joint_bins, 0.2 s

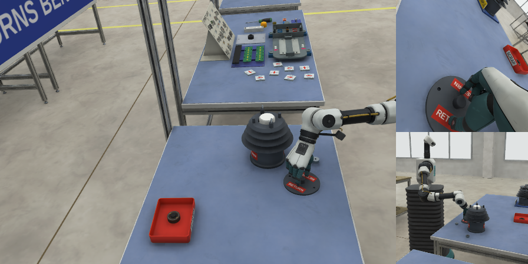R joints 8 50 90 74 -68 -43, 449 -438 21, 0 0 -100, 77 64 0, 31, tips 15 12 124, 15 73 126, 6 44 75, -10 40 66, -21 39 60. Torso joints 348. Base. Camera 885 477 923, -8 -83 -56, -98 17 -12

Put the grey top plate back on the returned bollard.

128 128 128 128 128 128 66 128 128 128 128 127 128 128 128 128 128 128 128 128 128 128 128 128 128 128
